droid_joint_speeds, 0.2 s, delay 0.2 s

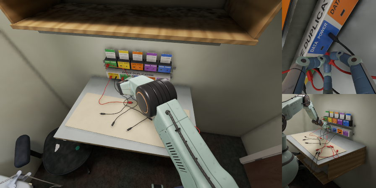R joints -37 62 67 88 -33 113, 696 373 912, 81 -4 -59, -59 0 -81, 5, tips 0 -6 142, 12 3 145, -13 3 145. Torso joints 306. Base. Head 8 50. Camera 47 221 1554, 64 9 -77, 14 -99 0

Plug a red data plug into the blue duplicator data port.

[0.00, 0.00, 0.00, 0.00, 0.00, 0.00, 0.92, 0.000, 0.000, 0.000, 0.000, 0.000, 0.000, -0.005, 0.000, 0.005, 0.000, 0.000, 0.000, 0.00, 0.00, 0.00]
